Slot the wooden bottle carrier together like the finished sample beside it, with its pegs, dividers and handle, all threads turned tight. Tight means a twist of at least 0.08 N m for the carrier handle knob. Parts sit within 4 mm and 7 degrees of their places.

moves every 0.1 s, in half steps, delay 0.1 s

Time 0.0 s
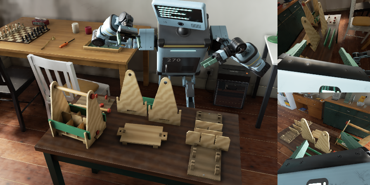C533 R482650607510541410408468475110e424672693 L584673586413548488509540591110e684698619

hold
R502500498
R505504493504496499500
R511510484508492500500
R517514474512488500500
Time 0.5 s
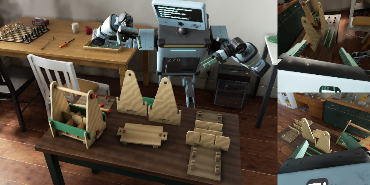C533 R482651606512543411409469472110e424671693 L584673586413548488509540591110e684698619

R521518463516486497500e513440512
R520518455515484495500e518430511
R516516448513486493500e524426506
R509516443511490492500e529424500
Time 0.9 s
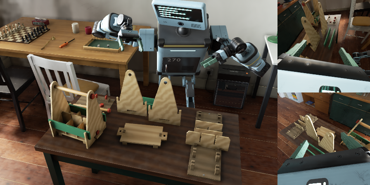C533 R487654597523553418412476459110e427658695 L584673586413548488509540591110e684698619

R503512442507494493500e531428494
R497506444502498491500e533434490
R492502449501502494500e530444488
R490500459499502496500e524458489
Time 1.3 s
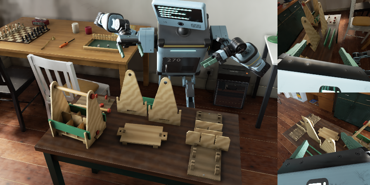C533 R487657584529555422412483455110e434642694 L584673586413548488509540591110e684698619

R493500475498502498500e515476493
R496500489498502498500e508490498
hold
hold
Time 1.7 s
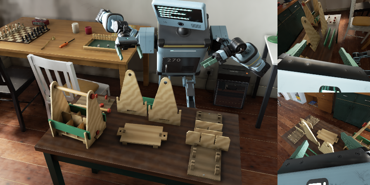C533 R486657580529554421411484457110e438636692 L584673586413548488509540591110e684698619

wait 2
B504501497
B514505491
B527509484
B539513477
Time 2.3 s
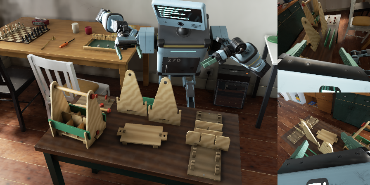C533 R484656579528553420411484458110e438636692 L583673585413548489510540591110e683698616

B548516472
B554517468
B558518465
B558518465
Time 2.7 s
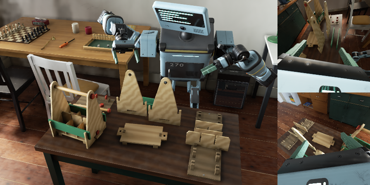C533 R480656566521554418408484465110e442636682 L578673563412547496518540590110e681698586

B554517468
B548515471
B540513475
B529510482
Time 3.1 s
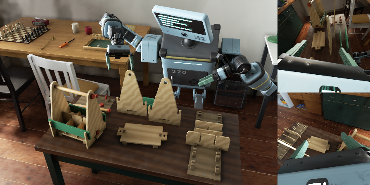C533 R471657550513554417405484475110e446636670 L569673537412548506527539588110e673698551

B516505490
hold
hold
hold
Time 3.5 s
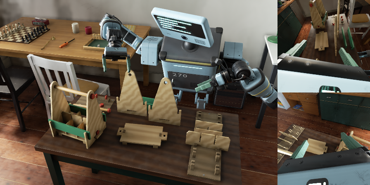C533 R468657545510554416404484478110e447636666 L565674529412547509530539587110e670698538

hold
hold
R500500500
hold
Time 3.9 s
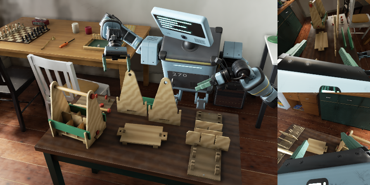C533 R468657546510554416404484478110e447636667 L565673530412547509530539587110e670698539

hold
hold
hold
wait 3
L494490479485496507460
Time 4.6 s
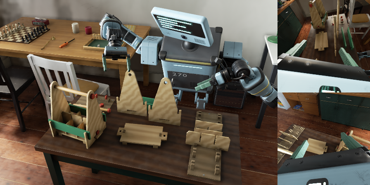C533 R468656546510554416404484478110e447636667 L565673530412548509530540587110e670698539

L489478455472494514460
L488474447468492514460
R500500500 L490474451466492515460
L493474453466492513460
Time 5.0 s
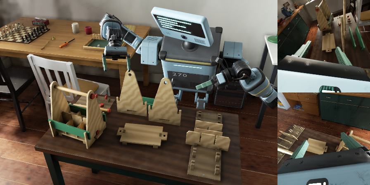C533 R468656546510554416404484478110e447636667 L563670522409541498523555580075e669699538

L495472454466492513469
L497472456465492511500
L499472455465490511500
L502470457465490509500
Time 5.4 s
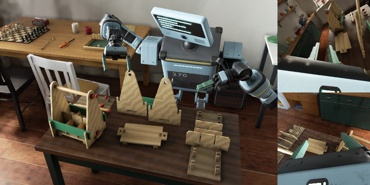C533 R468656546510554416404484478110e447636667 L562663512406529483512576564030e668700538

L502472461465490507500
L503470463465490507500
L505470464465492507500
L508470466464492505500
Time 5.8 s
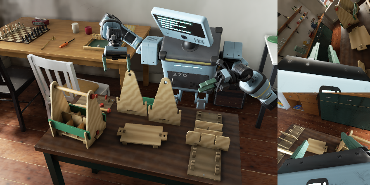C533 R468656546510554416404484478110e447636667 L562657503406516470502591541030e667701538

L508470468464490505500
L508470470464488505500e502498502
L509470472466488503500
L511470475465490501500
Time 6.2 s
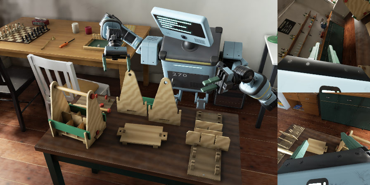C533 R468656546510554416404484478110e447636667 L563650496408502460495599515030e667702538

L510470478464490501500
L512470477464488501500
L512472479465488501500
L511472484465488499500
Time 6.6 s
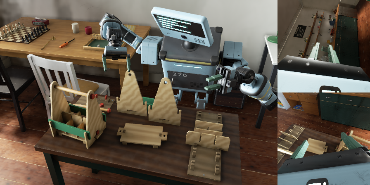C533 R468657546510554416404484478110e447636667 L566643490412489454494599487030e667702538

L511472486465488499500
L512472487465488499500
L512474487465488497500
L512474489467488496500
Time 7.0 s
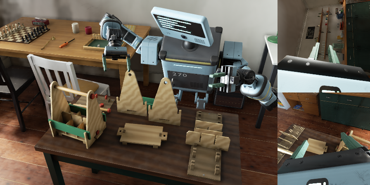C533 R468656546510554416404484478110e447636667 L568637487416476451497592460030e667702538

L513474491467488496500
L511476494465488497500
L511476496465486497500
L512478498467486496500
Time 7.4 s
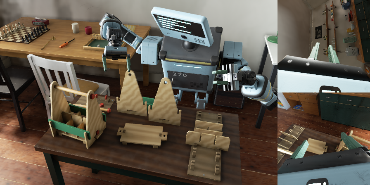C533 R468656546510554416404484478110e447636667 L571631485420464451504578437030e667702538

L510478500466488494500
L511478502466488494500
L511478502466486494500
L509482502466486494500
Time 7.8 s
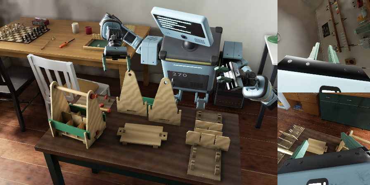C533 R468656546510554416404484478110e447636667 L573626485424454454513559420030e668701539

L507484505466486494500
L507484507466486492500
L506486509466486492500
L506486509466486494500
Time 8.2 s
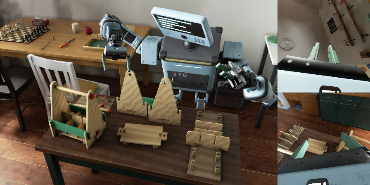C533 R468656546510554416404484478110e447636667 L575623486427446459525535410030e669700539

L504488509466488494500
L502490512466488492500
L503492514468486492500
L503492514468486492500
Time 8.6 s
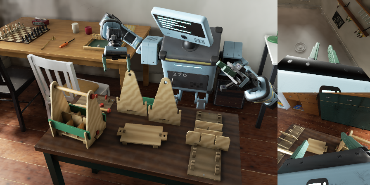C533 R468656546510554416404484478110e447636667 L576620488428439467535510407030e669700539

L500494512466486492500
L498496513466486492500
L499498515468486492500
L499498516466486492500
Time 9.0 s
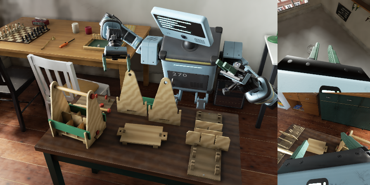C533 R468656546510554416404484478110e447636667 L576619491428435475545484412030e669700539

L497500517466488492500
L495504515468488492500
L497504515467486490500
L497506515466486490500
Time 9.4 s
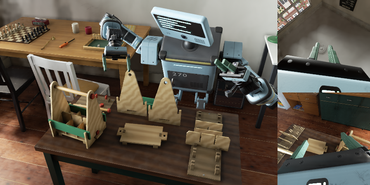C533 R468656546510554416404484478110e447636667 L576619494427434484553460425030e669700539

L495506517466488492500
L493510516468488492500
L493512516466488490500
L493514516466488490500
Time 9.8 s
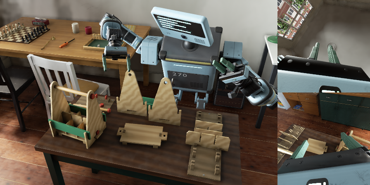C533 R468656546510554416404484478110e447636667 L575621498424435493556439444030e669700539

L493516514467488490500
L493518514467490490500
L493518514466490490500
L491522514466490490500
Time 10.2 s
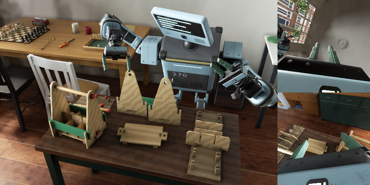C533 R468656546510554416404484478110e447636667 L573624501420440503556424467030e669700539

L491524514466490490500
L490526512465490489500
L490528510465490489500
L492528510466492490500
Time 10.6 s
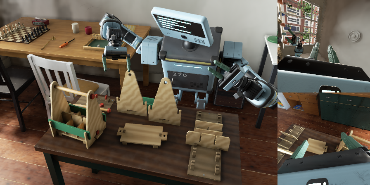C533 R468656546510554416404484478110e447636667 L571629504415448511552415494030e670699539

L492530510466494490500
L491532508465494489500
L493534507465492489500
L493536507465494489500
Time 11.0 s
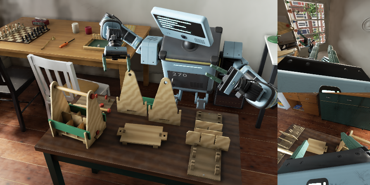C533 R468656546510554416404484478110e447636667 L570635506412457518546413517030e669699539

L493540505467494486500
L494540503467494486500
L496542503465496487500
L496544503465498487500
